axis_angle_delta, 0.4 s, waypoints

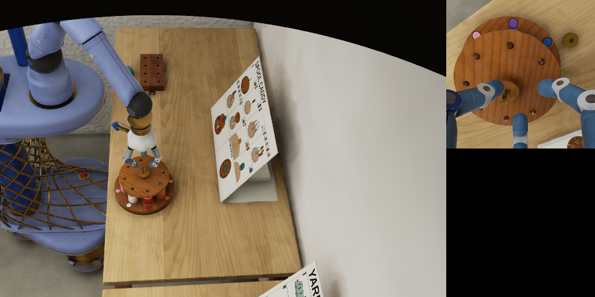R 379 -302 134, 1 -1 -100, 85 53 0, 42, tips 0 -29 147, 26 15 146, -25 14 147. Base. Camera 464 -1356 1512, 10 62 -78, 100 -6 7

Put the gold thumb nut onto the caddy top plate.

position: 0.0 1.7 0.9; rotation: 0.19 0.16 -0.97 3.1; gripper: 4.3; thumb: 0.0 0.1 0.0; index: 0.0 0.0 0.0; middle: 0.0 0.0 0.0
base: 0.0 0.0 0.0
